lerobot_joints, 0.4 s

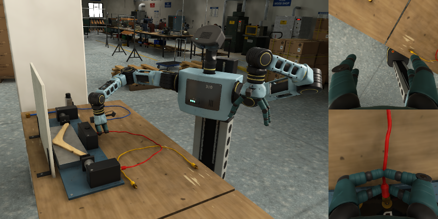R joints 103 92 -118 100 91 -81 -48, 362 -482 814, -9 6 -99, 57 82 0, 0, tips 19 -6 107, 19 7 108, -19 16 107, -19 -9 108. L joints 150 63 -121 104 -59 107 -51, 394 308 1122, 0 0 -100, 0 -100 0, 112, tips 19 66 131, 19 -66 131, -19 -66 131, -19 66 131. Torso joints 629. Base. Camera 1346 497 1466, -81 -48 -34, -52 85 4
{"right_j1.pos": 103.4, "right_j2.pos": 92.4, "right_j3.pos": -117.7, "right_j4.pos": 100.4, "right_j5.pos": 91.0, "right_j6.pos": -80.7, "right_j7.pos": -47.9, "right_grip.pos": 0, "right_thumb_x.pos": 18.6, "right_thumb_y.pos": -5.9, "right_thumb_z.pos": 107.4, "right_index_x.pos": 18.6, "right_index_y.pos": 7.3, "right_index_z.pos": 107.5, "right_middle_x.pos": -18.6, "right_middle_y.pos": 15.8, "right_middle_z.pos": 107.5, "right_ring_x.pos": -18.6, "right_ring_y.pos": -8.7, "right_ring_z.pos": 108.0, "left_j1.pos": 150.4, "left_j2.pos": 62.9, "left_j3.pos": -120.8, "left_j4.pos": 104.3, "left_j5.pos": -59.4, "left_j6.pos": 107.2, "left_j7.pos": -51.1, "left_grip.pos": 100, "left_thumb_x.pos": 18.6, "left_thumb_y.pos": 66.2, "left_thumb_z.pos": 131.2, "left_index_x.pos": 18.6, "left_index_y.pos": -65.9, "left_index_z.pos": 131.2, "left_middle_x.pos": -18.6, "left_middle_y.pos": -65.9, "left_middle_z.pos": 131.2, "left_ring_x.pos": -18.6, "left_ring_y.pos": 65.9, "left_ring_z.pos": 131.2, "t1.pos": 628.8, "forward.pos": 0.0, "left.pos": 0.0, "turn_left.pos": 0.0}

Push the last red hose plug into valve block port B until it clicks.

{"right_j1.pos": 102.7, "right_j2.pos": 88.4, "right_j3.pos": -117.9, "right_j4.pos": 94.9, "right_j5.pos": 93.1, "right_j6.pos": -79.7, "right_j7.pos": -50.0, "right_grip.pos": 0, "right_thumb_x.pos": 18.7, "right_thumb_y.pos": 9.7, "right_thumb_z.pos": 91.3, "right_index_x.pos": 18.6, "right_index_y.pos": -15.0, "right_index_z.pos": 81.7, "right_middle_x.pos": -18.6, "right_middle_y.pos": -8.1, "right_middle_z.pos": 82.9, "right_ring_x.pos": -18.6, "right_ring_y.pos": 14.4, "right_ring_z.pos": 81.9, "left_j1.pos": 150.0, "left_j2.pos": 62.4, "left_j3.pos": -120.9, "left_j4.pos": 103.9, "left_j5.pos": -59.4, "left_j6.pos": 107.0, "left_j7.pos": -51.2, "left_grip.pos": 100, "left_thumb_x.pos": 18.6, "left_thumb_y.pos": 65.4, "left_thumb_z.pos": 131.4, "left_index_x.pos": 18.6, "left_index_y.pos": -65.5, "left_index_z.pos": 131.3, "left_middle_x.pos": -18.6, "left_middle_y.pos": -65.5, "left_middle_z.pos": 131.3, "left_ring_x.pos": -18.6, "left_ring_y.pos": 65.5, "left_ring_z.pos": 131.2, "t1.pos": 628.9, "forward.pos": 0.0, "left.pos": 0.0, "turn_left.pos": 0.0}
